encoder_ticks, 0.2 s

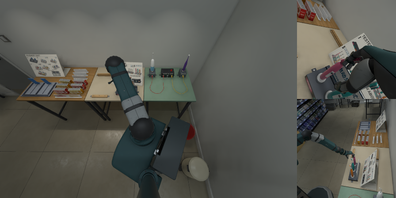R joints 38 65 81 -7 -1, 608 -403 239, 5 -5 -100, 80 -60 7, 47, tips 15 15 124, 24 77 126, 7 77 125. Torso joints 937. Base. Head -64 57. Camera -29 110 1055, 24 -48 -84, -90 -44 0
2475,2785,2969,1973,2037,47,15,15,124,24,77,126,7,77,125,937,0,0,2048,1322,2701

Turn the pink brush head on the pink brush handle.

2475,2789,2998,1889,2038,48,15,16,125,23,79,126,8,77,125,937,0,0,2048,1322,2701
